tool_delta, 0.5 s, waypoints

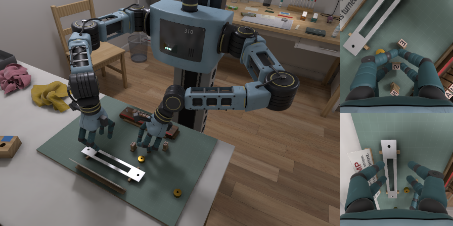R -218 572 500, 0 100 0, 47 0 88, 46, tips 19 -32 131, 19 31 131, -19 31 131, -19 -31 131. L -70 612 517, -45 89 -9, -20 0 98, 0, tips 19 9 127, 19 -3 126, -19 -15 130, -19 14 130. Base. Camera 659, 2 66 75, 100 -4 0

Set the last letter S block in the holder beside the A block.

R500500500t500500500i500500500m500500500r500500500 L514505455506498484514t500506503i500488505m500499501r500501501 B500500500
